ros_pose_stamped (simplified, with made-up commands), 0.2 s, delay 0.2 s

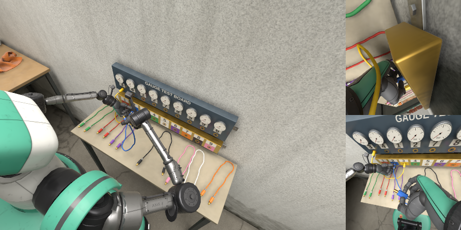R 390 -11 266, -29 67 -69, 87 -12 -48, 3, tips 18 35 106, 19 59 107, 6 45 62, -10 43 56, -22 42 51. L 587 96 94, 30 -95 -2, -3 -3 100, 0, tips 12 -41 102, 18 -65 107, 7 -46 62, -10 -43 56, -22 -42 50. Base. Camera 26 -405 967, 59 24 -77, 48 -88 8
right_pose: {position: {x: 0.3898, y: -0.0112, z: 0.2656}, orientation: {x: -0.742, y: -0.540, z: -0.085, w: 0.387}}
right_gripper: {position: 0.0025}
right_thumb: {thumb_x: 0.0185, thumb_y: 0.0348, thumb_z: 0.1065}
right_index: {index_x: 0.0195, index_y: 0.0593, index_z: 0.1068}
right_middle: {middle_x: 0.0064, middle_y: 0.0453, middle_z: 0.0624}
right_ring: {ring_x: -0.0098, ring_y: 0.0429, ring_z: 0.0558}
right_little: {little_x: -0.0221, little_y: 0.0415, little_z: 0.0505}
left_pose: {position: {x: 0.5869, y: 0.0955, z: 0.0940}, orientation: {x: 0.707, y: 0.095, z: 0.120, w: 0.691}}
left_gripper: {position: 0.0000}
left_thumb: {thumb_x: 0.0124, thumb_y: -0.0415, thumb_z: 0.1024}
left_index: {index_x: 0.0177, index_y: -0.0645, index_z: 0.1066}
left_middle: {middle_x: 0.0067, middle_y: -0.0455, middle_z: 0.0624}
left_ring: {ring_x: -0.0100, ring_y: -0.0429, ring_z: 0.0555}
left_little: {little_x: -0.0219, little_y: -0.0419, little_z: 0.0503}
base: {forward: 0.0000, left: 0.0000, turn_left: 0.000}

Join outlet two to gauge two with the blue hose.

right_pose: {position: {x: 0.3933, y: -0.0113, z: 0.2644}, orientation: {x: -0.743, y: -0.539, z: -0.083, w: 0.388}}
right_gripper: {position: 0.0000}
right_thumb: {thumb_x: 0.0221, thumb_y: 0.0508, thumb_z: 0.0980}
right_index: {index_x: 0.0218, index_y: 0.0443, index_z: 0.0969}
right_middle: {middle_x: 0.0064, middle_y: 0.0454, middle_z: 0.0622}
right_ring: {ring_x: -0.0099, ring_y: 0.0428, ring_z: 0.0557}
right_little: {little_x: -0.0217, little_y: 0.0420, little_z: 0.0504}
left_pose: {position: {x: 0.6048, y: 0.0974, z: 0.1008}, orientation: {x: 0.705, y: 0.089, z: 0.127, w: 0.692}}
left_thumb: {thumb_x: 0.0225, thumb_y: -0.0664, thumb_z: 0.0827}
left_index: {index_x: 0.0259, index_y: -0.0316, index_z: 0.0833}
left_middle: {middle_x: 0.0067, middle_y: -0.0454, middle_z: 0.0620}
left_ring: {ring_x: -0.0101, ring_y: -0.0429, ring_z: 0.0554}
left_little: {little_x: -0.0215, little_y: -0.0418, little_z: 0.0503}
base: {forward: -0.0003, left: 0.0000, turn_left: 0.000}
